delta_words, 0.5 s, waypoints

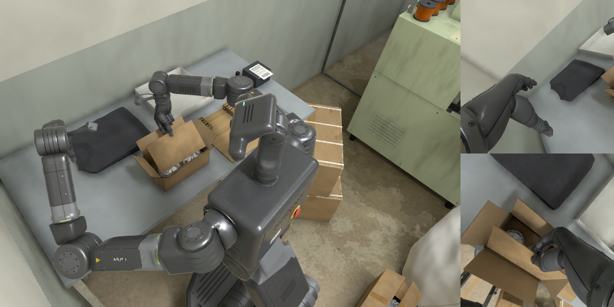R -198 1056 940, 47 69 -54, -50 72 48, 0, tips 15 41 124, 23 54 125, 7 53 125, -10 43 56, -22 42 51. L -471 842 693, -8 98 18, 50 20 -84, 96, tips 15 12 123, 21 -106 124, 4 -106 125, -13 -107 122, -28 -104 102. Base. Camera 2049, 4 78 62, 100 -5 0

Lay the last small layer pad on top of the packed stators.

R right 4 down 33 near 4 tipaway 0 open 1t500499500i500501500m500501500r500500500l500500500 L right 0 tipaway 0 B499500500
